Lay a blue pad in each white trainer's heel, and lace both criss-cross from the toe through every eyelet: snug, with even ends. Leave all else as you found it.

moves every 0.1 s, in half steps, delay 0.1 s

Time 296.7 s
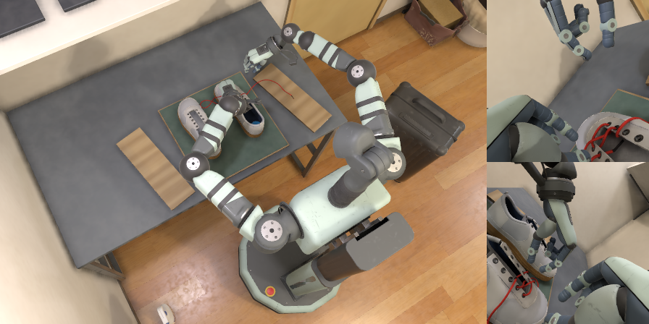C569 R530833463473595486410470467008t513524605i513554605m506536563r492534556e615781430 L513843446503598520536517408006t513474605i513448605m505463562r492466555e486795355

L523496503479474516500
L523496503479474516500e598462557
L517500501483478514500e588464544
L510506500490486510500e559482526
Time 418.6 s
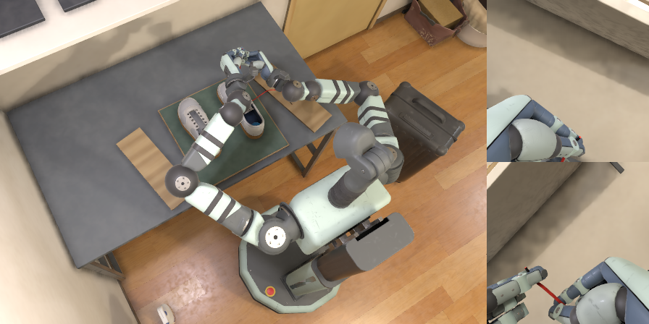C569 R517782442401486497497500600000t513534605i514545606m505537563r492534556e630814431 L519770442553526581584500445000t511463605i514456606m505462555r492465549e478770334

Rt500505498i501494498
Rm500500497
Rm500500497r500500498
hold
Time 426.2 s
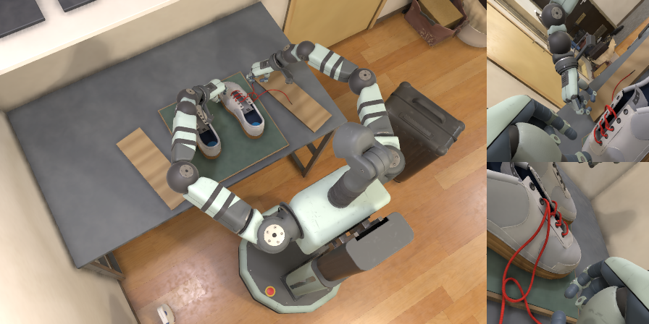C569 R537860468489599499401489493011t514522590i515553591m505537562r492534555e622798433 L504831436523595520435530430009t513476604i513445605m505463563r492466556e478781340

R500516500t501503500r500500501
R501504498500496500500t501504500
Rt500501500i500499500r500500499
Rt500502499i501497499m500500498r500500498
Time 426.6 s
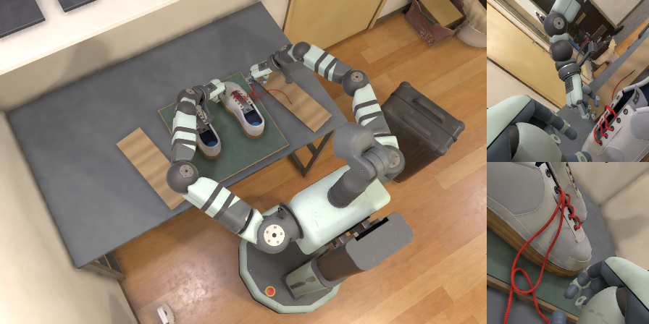C569 R537863469489599498402489486009t515523590i515553592m505537562r492534556e616799432 L504831436523595520435530430009t513476604i513445605m505463563r492466556e477781340

Rt500501500i500501500m500499500r500500499
R501500496498502499500t500503500i500499500m500500501
R501504493497506497500t500501500i500499500m500500501
R499510489492512494500t500502499i500496499m500500498r500500498
R497518485486520489500t500501500i499500500m500500501r500500501
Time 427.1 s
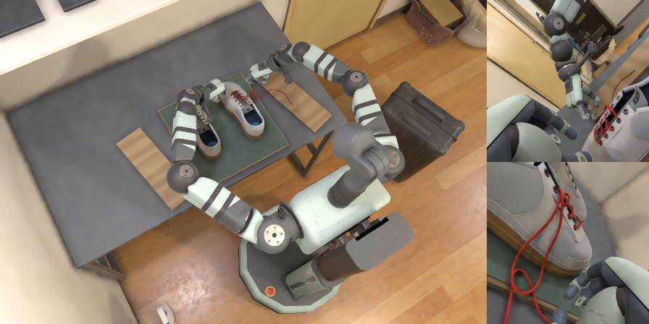C569 R537864468490599498401490488006t515526590i515552592m505537562r492534555e616799432 L504831436523595520435531430009t513476604i513445605m505463563r492466556e477781340

R494522482485524487500t500502500i500499500m499500500r500500501
R496522483486522489500t500501501i500502501m500500501
R497520485489516491500
R499518492i500501500
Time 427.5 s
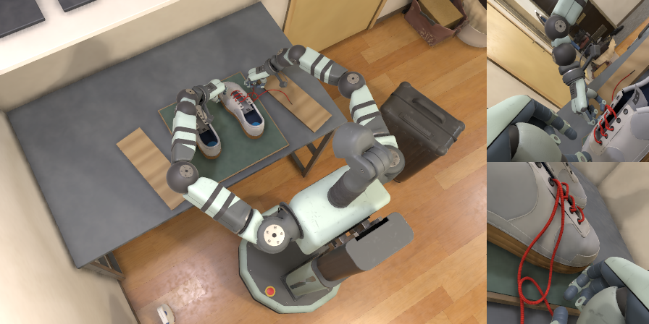C569 R536868465497599489400498503004t515527590i515551592m505536562r492534555e613801431 L504831436523595520435531430009t513476604i513445605m505463563r492466556e478781340

R501516496498504499500
R503514497
R503510497
R503506497
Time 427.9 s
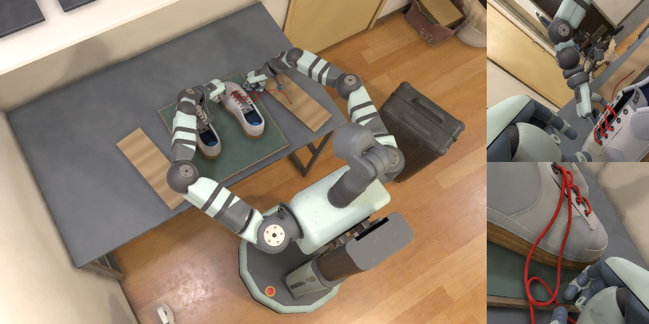C569 R536872464499599486400500507004t515527591i515552592m505536562r492534555e612803430 L504831436523595520435530430009t513476604i513445605m505463563r492466556e478781340

hold
hold
Rt500503500i500497501
Rt500505500i500496501
Ri500496501
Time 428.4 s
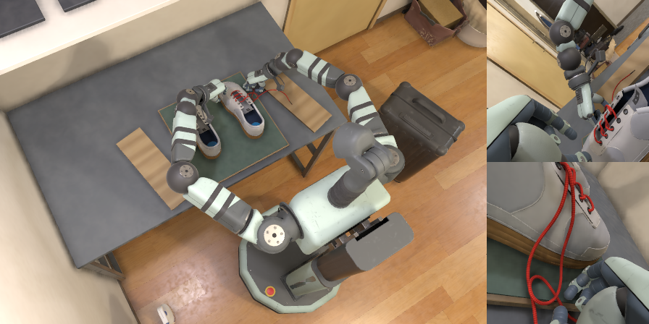C569 R536872464498599486400499507002t515528591i515551591m505536562r492534555e612803430 L504831436523595520435531430009t513476604i513445605m505463563r492466556e477781340

Rt500504500i501495500
Ri501495500
Rt500503500i501495500
Rt499503500i500496500
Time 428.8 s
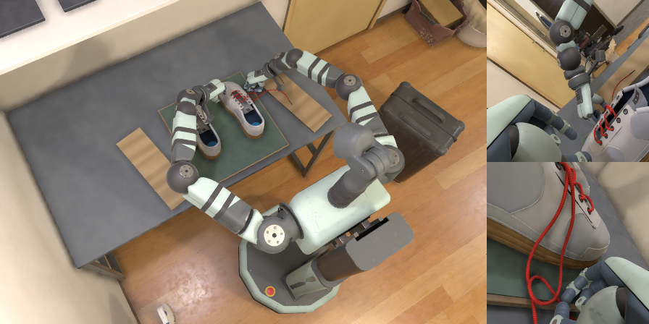C569 R536873464499599486400500507000t515533591i516545591m505536562r492534555e612803430 L504831436523595520435531430009t513476604i513445605m505463563r492466556e478781340

Rt500504500i500496500
Rt500505500i500496499
Ri501495498
Rt501504497i501497498
Rt501506495i501494496m500500498r500500498
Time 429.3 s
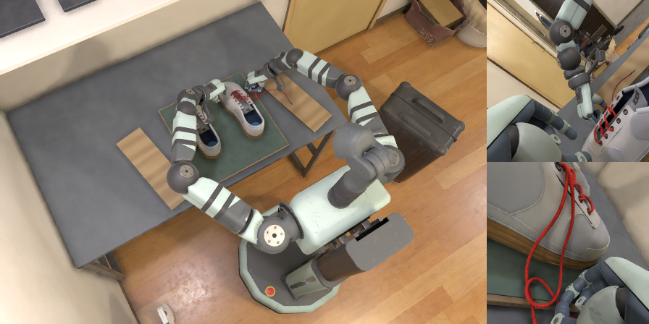C569 R536872464499599486400500507000t515534592i516543592m505536562r492534555e612803430 L504831436523595520435531430009t513476604i513445605m505463563r492466556e478781340

Rt501508494i501492495m500500497
Rr500500497
Rm500500497
Rm500500497r500500498
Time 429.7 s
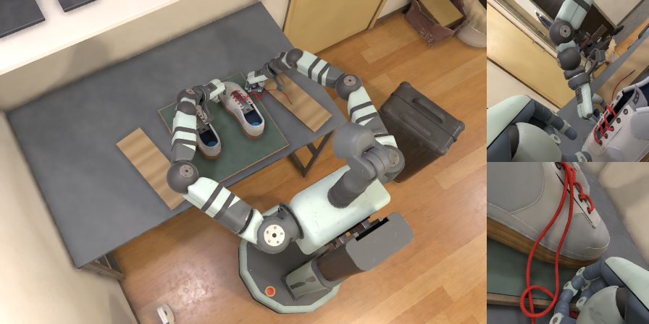C569 R536872465499599486400500507000t516534591i518543592m505536559r492534553e612803430 L504831436523595520435530430009t513476604i513445605m505463563r492466556e478781340

Rr500500498
Rm500500497r500500498
Rr500500498
R501496496m500500498r500500498
R501488496m500501498r500501498
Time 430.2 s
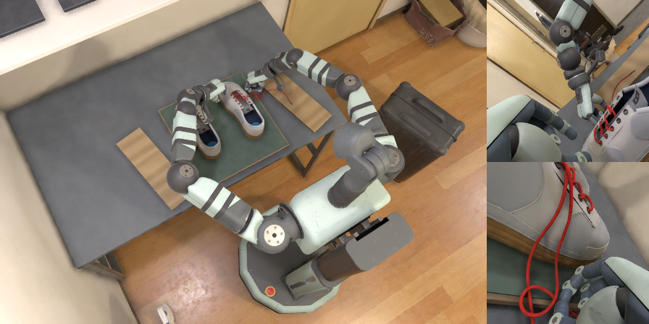C569 R536872465499599486400500507000t516534591i518543592m505537555r492534550e612803430 L504831436523595520435530430009t513476604i513445605m505463563r492466556e478781340

R506470499503502500500r500501498
R513448506506506499500t499507496i499495496
R520428514508510499500t499505497i499496497r500501499
R527412520511512499500i499496498m500500501r500501501e533460507
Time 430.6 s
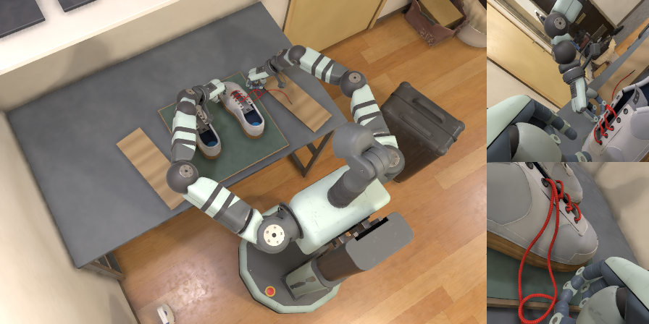C569 R537865466499599489401500510000t515534592i517543592m505538553r492535548e615800431 L504831436523595520435531430009t513476604i513445605m505463563r492466556e477781340

R529404521513516497500m500500502r500500501e535456505 Le501508506
R530402517514520496500r500500502e534452502
R528404507515524494500e531454500
R524404499516528493500t501506497m500500501
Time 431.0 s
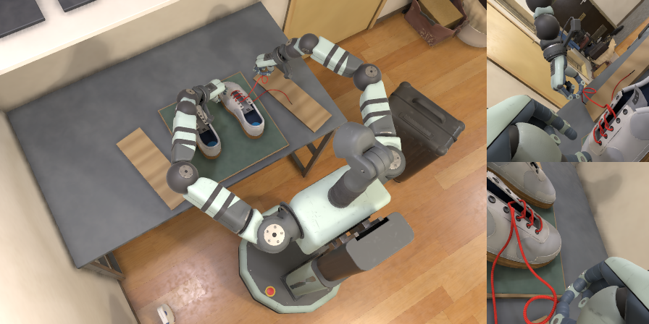C569 R542849470500600497402500520000t515534592i516543592m505537555r492535549e623791433 L504831436523595520436530430009t513476604i513445605m505463563r492466556e477782340

R520414488515532491500i501495497
R515422482513534490500t501507496m500500499r500500499
R513428477513534490500i501494496r500500498
R512430476513534490500m500500498
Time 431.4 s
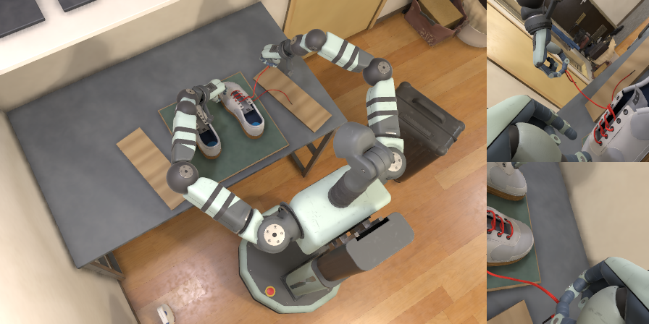C569 R547829468507599508410503544000t515534592i516543592m505537555r492535549e628781431 L504831436523595520435531430009t513476604i513445605m505463563r492466556e477782340

R512430476513534490500i501495497e475438477
R512430476513534490500t501506497i501496498e469428469
R512428476513534490500t501505497m500500501r500500501e465422461
R512430476512534492500m500500502e460422454
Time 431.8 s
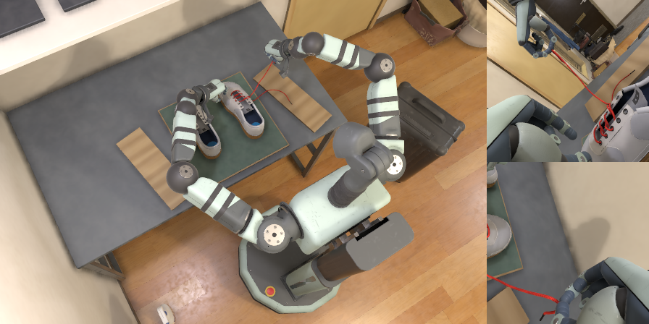C569 R550814464516598514424503565000t515534592i516543592m506537553r492535548e624768427 L504831436523595520435530430009t513476604i513445605m505463563r492466556e477782340

R512434476512534492500t500505497e458426447
R512434479512532492500r500500501e455432442
R510444482511528493500m500500501e458446447
R509460486507520495500e466466459
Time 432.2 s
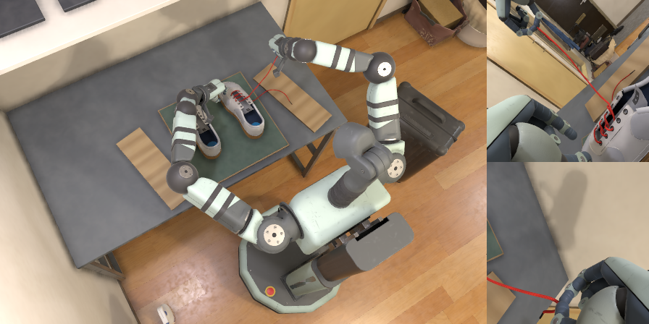C569 R552801460526595518441501581000t515534592i516543592m506537555r492535549e617752416 L504831436523595520435531430009t513476604i513445605m505463563r492466556e477782340

R506478492504510495500e478484477
hold
hold
hold
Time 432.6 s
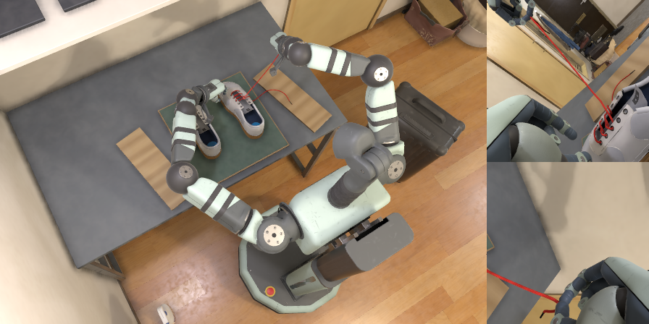C569 R553797459529594518447500585000t515534592i516543592m506537556r492535549e613747410 L504831436523595520436531430009t513476604i513445605m505463563r492466556e477782340

hold
hold
hold
hold
